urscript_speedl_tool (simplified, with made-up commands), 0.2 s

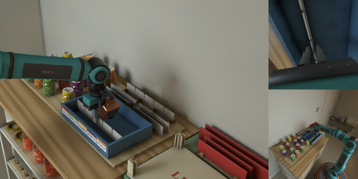R -123 881 1189, 0 100 0, 77 0 63, 20. Camera 946, 2 53 85, 100 -3 0

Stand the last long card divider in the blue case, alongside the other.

speedl(in_tool([-0.002, 0.005, -0.108, 0.00, 0.00, 0.00]), a=5)
rq_move(209)
